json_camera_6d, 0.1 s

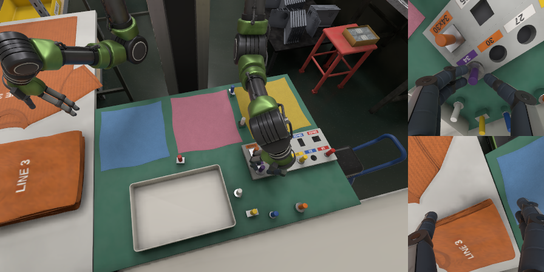R -504 -94 677, 0 46 89, 99 11 -5, 126, tips 0 -75 146, 12 74 147, -12 74 147. L 200 107 680, -7 42 90, 87 47 -15, 25, tips 0 21 145, 12 -21 146, -12 -22 146. Base. Camera 707, 0 -46 -89
{"right": {"position": [-0.504, -0.094, 0.677], "rotation": [0.119, -0.880, 0.460, 0.993, 0.106, -0.053], "gripper": 0.126, "thumb": [0.000, -0.075, 0.146], "index": [0.012, 0.074, 0.147], "middle": [-0.012, 0.074, 0.147]}, "left": {"position": [0.200, 0.107, 0.680], "rotation": [0.491, -0.772, 0.403, 0.868, 0.473, -0.153], "gripper": 0.025, "thumb": [0.000, 0.021, 0.145], "index": [0.012, -0.021, 0.146], "middle": [-0.012, -0.022, 0.146]}, "base": [0.000, 0.000, 0.000]}

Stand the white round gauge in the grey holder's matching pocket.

{"right": {"position": [-0.504, -0.095, 0.677], "rotation": [0.119, -0.880, 0.459, 0.993, 0.106, -0.053], "gripper": 0.126, "thumb": [0.000, -0.075, 0.146], "index": [0.012, 0.074, 0.147], "middle": [-0.012, 0.074, 0.147]}, "left": {"position": [0.200, 0.107, 0.680], "rotation": [0.491, -0.772, 0.403, 0.868, 0.473, -0.153], "gripper": 0.032, "thumb": [0.000, 0.025, 0.145], "index": [0.012, -0.024, 0.147], "middle": [-0.012, -0.025, 0.147]}, "base": [0.000, 0.000, 0.000]}
